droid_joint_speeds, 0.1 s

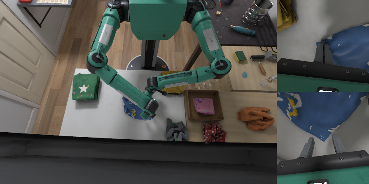R joints 93 12 -113 73 -81 70 -165, 668 -32 50, 0 -1 -100, -69 73 0, 48. L joints 85 16 -106 99 82 -74 -40, 511 -14 20, -1 0 -100, 82 -57 -1, 2. Torso joints 596. Base. Camera 865 -86 970, -37 -2 -93, -2 100 -1

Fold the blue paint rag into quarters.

[-0.06, 0.01, -0.02, -0.02, -0.04, -0.05, -0.01, 0.57, 0.00, 0.00, 0.00, 0.00, 0.00, 0.00, 0.00, 0.99, -0.001, 0.000, 0.000, 0.00]
